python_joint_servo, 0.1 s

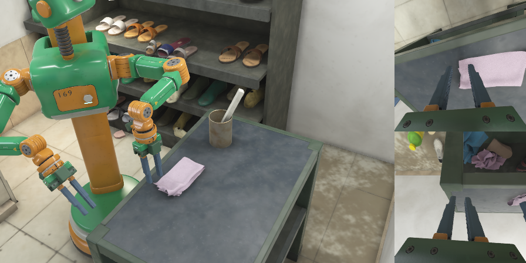R joints 66 30 -66 95 55 -57 23, 503 -1 57, 54 49 -68, -64 77 5, 18. L joints 105 47 -107 98 91 -79 84, 416 202 42, 15 4 -99, -55 83 -5, 32. Torso joints 547. Camera 1278 155 877, -77 17 -62, 25 97 -4
right.servo_j([1.148, 0.518, -1.160, 1.659, 0.962, -0.996, 0.407])
right.gripper.move(0.018)
left.servo_j([1.833, 0.826, -1.861, 1.713, 1.588, -1.382, 1.462])
left.gripper.move(0.032)
torso.move(0.547)

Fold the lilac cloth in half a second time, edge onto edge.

right.servo_j([1.148, 0.517, -1.160, 1.657, 0.961, -0.996, 0.407])
left.servo_j([1.791, 0.849, -1.875, 1.739, 1.551, -1.336, 1.476])
